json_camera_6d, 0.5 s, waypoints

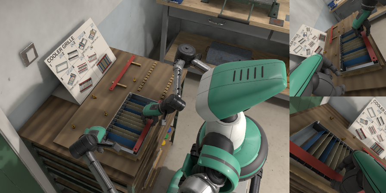R 21 128 1216, -4 65 76, -91 -33 24, 7, tips 15 31 124, 15 63 125, 7 45 63, -10 43 56, -22 42 51. L -166 192 998, 1 62 79, -8 79 -61, 12, tips 15 -28 124, 15 -66 126, 7 -44 74, -10 -40 66, -21 -39 60. Base. Camera 1080, 1 -66 -75
{"right": {"position": [0.021, 0.128, 1.216], "rotation": [-0.403, 0.685, -0.607, -0.914, -0.328, 0.237], "gripper": 0.007, "thumb": [0.015, 0.031, 0.124], "index": [0.015, 0.063, 0.125], "middle": [0.007, 0.045, 0.063], "ring": [-0.010, 0.043, 0.056], "little": [-0.022, 0.042, 0.051]}, "left": {"position": [-0.166, 0.192, 0.998], "rotation": [0.997, 0.055, -0.057, -0.078, 0.786, -0.614], "gripper": 0.012, "thumb": [0.015, -0.028, 0.124], "index": [0.015, -0.066, 0.126], "middle": [0.007, -0.044, 0.074], "ring": [-0.010, -0.040, 0.066], "little": [-0.021, -0.039, 0.060]}, "base": [0.000, 0.000, 0.000]}

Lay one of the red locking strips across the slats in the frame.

{"right": {"position": [0.020, 0.132, 1.222], "rotation": [-0.395, 0.683, -0.615, -0.918, -0.320, 0.235], "gripper": 0.000, "thumb": [0.017, 0.051, 0.118], "index": [0.018, 0.046, 0.119], "middle": [0.007, 0.045, 0.063], "ring": [-0.010, 0.043, 0.056], "little": [-0.021, 0.041, 0.052]}, "left": {"position": [-0.166, 0.192, 0.998], "rotation": [0.997, 0.055, -0.057, -0.078, 0.786, -0.614], "gripper": 0.013, "thumb": [0.015, -0.027, 0.124], "index": [0.015, -0.066, 0.125], "middle": [0.007, -0.044, 0.074], "ring": [-0.010, -0.041, 0.066], "little": [-0.021, -0.039, 0.059]}, "base": [0.000, 0.000, 0.000]}
